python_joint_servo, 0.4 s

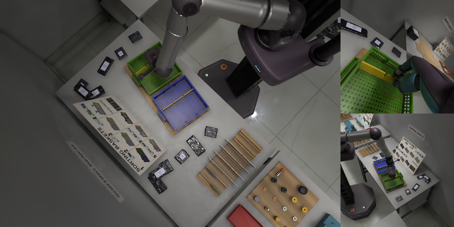R joints 27 74 16 92 83 -53 -30, 487 -236 855, -6 -8 -99, 6 -100 8, 0, tips 15 40 124, 24 51 125, 7 53 125, -10 43 56, -22 42 51. Torso joints 866. Base. Camera 607 217 1972, -7 -15 -99, -89 45 0
arm.servo_j([0.476, 1.286, 0.279, 1.606, 1.455, -0.927, -0.529])
arm.gripper.move(0.000)
arm.move_thumb(0.015, 0.040, 0.124)
arm.move_index(0.024, 0.051, 0.125)
arm.move_middle(0.007, 0.053, 0.125)
arm.move_ring(-0.010, 0.043, 0.056)
arm.move_little(-0.022, 0.042, 0.051)
torso.move(0.866)
base.move(0.000, 0.000, 0.000)

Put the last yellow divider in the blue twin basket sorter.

arm.servo_j([0.485, 1.286, 0.264, 1.632, 1.378, -0.884, -0.445])
arm.move_thumb(0.019, 0.059, 0.116)
arm.move_index(0.020, 0.038, 0.120)
arm.move_middle(0.006, 0.046, 0.121)
arm.move_little(-0.021, 0.041, 0.052)
